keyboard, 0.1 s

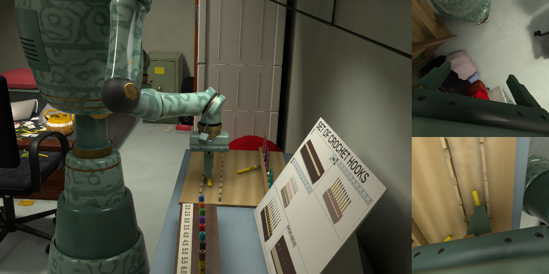R 19 522 1263, 0 100 1, -100 0 -4, 0. L -247 482 1762, 0 100 0, -62 0 78, 110. Base. Camera 566, 1 31 95, 100 -2 0

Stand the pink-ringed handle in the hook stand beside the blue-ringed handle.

R> f4
